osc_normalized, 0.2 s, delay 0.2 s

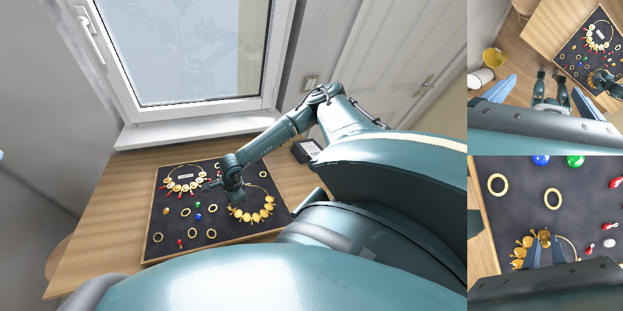R 334 -241 856, 1 0 -100, 98 -18 1, 21. L 389 150 1277, 0 0 -100, 0 -100 0, 110. Base. Head -39 44. Camera 93 -52 1404, 56 -46 -69, -63 -77 0

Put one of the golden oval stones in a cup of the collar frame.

[-0.001, 0.002, 0.002, 0.000, 0.000, 0.000, 0.74, 0.000, 0.000, 0.000, 0.000, 0.000, 0.000, -1.00, 0.000, 0.000, 0.000, 0.000, 0.000]
